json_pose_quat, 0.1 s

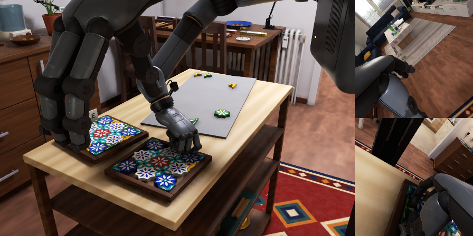R 434 -44 803, 0 -2 -100, -83 55 -1, 4, tips 17 31 108, 25 58 109, 6 45 63, -14 42 56. L 429 443 1162, 0 1 -100, -49 -87 0, 96, tips 17 13 122, 29 -106 123, 6 -107 125, -18 -107 121. Base. Camera 315 716 1285, 16 -89 -44, -99 -17 -1
{"right": {"position": [0.434, -0.044, 0.803], "rotation": [0.003, 0.472, -0.881, 0.009], "gripper": 0.004, "thumb": [0.017, 0.031, 0.108], "index": [0.025, 0.058, 0.109], "middle": [0.006, 0.045, 0.063], "ring": [-0.014, 0.042, 0.056]}, "left": {"position": [0.429, 0.443, 1.162], "rotation": [0.002, -0.967, 0.256, 0.002], "gripper": 0.096, "thumb": [0.017, 0.013, 0.122], "index": [0.029, -0.106, 0.123], "middle": [0.006, -0.107, 0.125], "ring": [-0.018, -0.107, 0.121]}, "base": [0.000, 0.000, 0.000]}

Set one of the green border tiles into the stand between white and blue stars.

{"right": {"position": [0.434, -0.045, 0.810], "thumb": [0.017, 0.030, 0.108], "index": [0.025, 0.059, 0.109], "ring": [-0.013, 0.042, 0.057]}}
